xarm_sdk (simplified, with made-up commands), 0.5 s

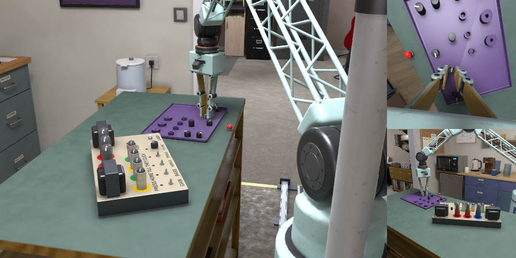R 696 -661 33, 0 0 -100, 98 -20 0, 22. Base. Camera -98 750 595, 48 -80 -37, -86 -52 -1
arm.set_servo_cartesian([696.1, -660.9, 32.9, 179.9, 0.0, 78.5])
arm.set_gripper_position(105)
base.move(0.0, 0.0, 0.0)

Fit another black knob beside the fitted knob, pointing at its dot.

arm.set_servo_cartesian([694.8, -655.5, 67.5, 179.8, 0.1, 76.6])
arm.set_gripper_position(0)
base.move(0.0, -0.1, 0.0)
